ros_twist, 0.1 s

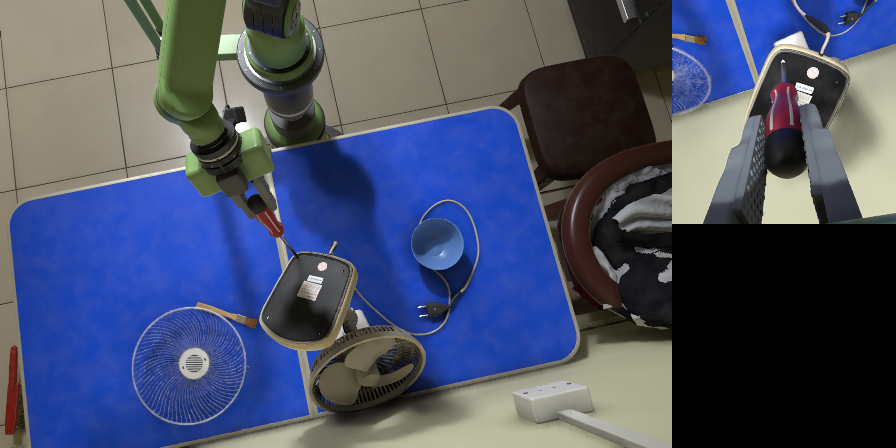R 346 -18 385, 42 29 -86, -27 94 19, 24. Camera 525 87 1193, -19 1 -98, 4 100 0

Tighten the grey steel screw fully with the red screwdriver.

twist: {linear: {x: -0.005, y: -0.005, z: 0.016}, angular: {x: -0.40, y: -0.25, z: 0.84}}
gripper: {position: 0.000}
